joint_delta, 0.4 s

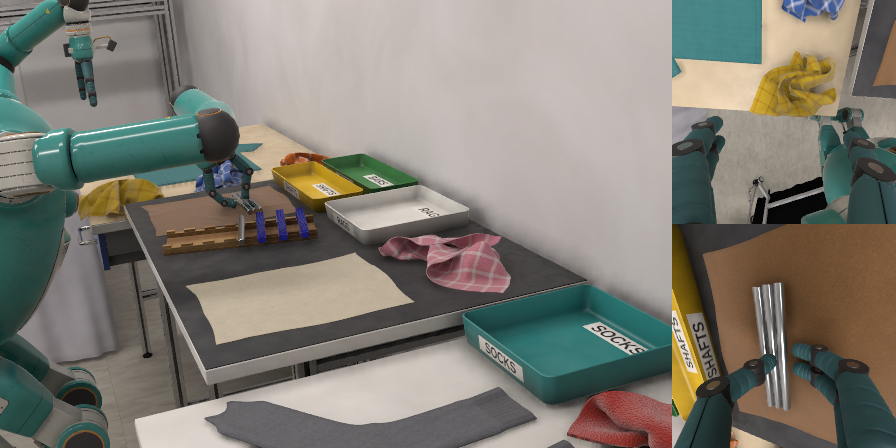R joints 118 45 -70 111 74 -94 -87, 511 -12 23, 35 0 -94, -94 3 -34, 16, tips 0 -17 144, 12 17 146, -12 17 146. L joints -66 95 139 121 -50 115 -46, 266 381 230, 0 0 -100, 0 -100 0, 126, tips 0 75 145, 12 -74 147, -12 -74 147. Torso joints 326. Base. Camera 115 -1749 498, 32 90 -30, 93 -36 -8

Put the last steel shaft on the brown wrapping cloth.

R506501504501507495500505t500497501i500502501m500502500
